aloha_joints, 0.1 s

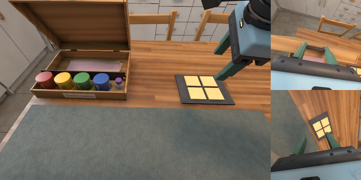R joints 143 46 -78 119 94 -104 -5, 482 -205 213, 30 -6 -95, 93 -20 31, 65. L joints 140 34 -72 85 66 -86 46, 697 205 320, 71 -3 -70, -4 -100 0, 60. Torso joints 257. Base. Head 0 50. Camera 236 0 403, 64 0 -77, 0 -100 0
[2.446, 0.600, -1.252, 1.487, 1.145, -1.504, 0.799, 0.54, 2.495, 0.810, -1.360, 2.085, 1.646, -1.812, -0.090, 0.59, 0.257, 0.000, 0.000, 0.000, 0.002, 0.871]

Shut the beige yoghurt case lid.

[2.441, 0.627, -1.237, 1.554, 1.191, -1.565, 0.828, 0.45, 2.495, 0.811, -1.360, 2.086, 1.646, -1.812, -0.090, 0.59, 0.257, 0.000, 0.000, 0.000, 0.002, 0.871]
